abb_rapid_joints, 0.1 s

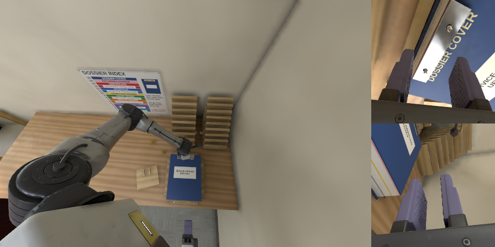R joints -49 10 -20 97 -30 38 -77, 103 -68 159, 77 63 -9, 7 6 100, 20. L joints 44 38 -97 96 45 -62 34, 361 186 104, 0 0 -100, -61 -80 0, 44. Torso joints 600. Base. Head 42 62. Camera 208 43 951, 35 31 -88, 67 -74 0
T_ROB_R: MoveAbsJ [-49.3,10.0,-20.0,97.0,-29.8,38.1,-76.7], vmax, fine, tool0;
T_ROB_R: g_MoveTo 20.5;
T_ROB_L: MoveAbsJ [43.5,38.4,-97.0,96.1,45.3,-62.1,34.5], vmax, fine, tool0;
T_ROB_L: g_MoveTo 44.1;
Set_torso [600.4];
Set_base [0.0,0.0,0.0];
Set_head [41.9,62.0];

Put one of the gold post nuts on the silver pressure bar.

T_ROB_R: MoveAbsJ [-49.4,10.0,-20.0,97.0,-29.8,38.2,-76.8], vmax, fine, tool0;
T_ROB_L: MoveAbsJ [39.5,42.5,-91.6,100.2,43.4,-64.6,55.1], vmax, fine, tool0;
Set_base [-0.1,-0.1,0.0];
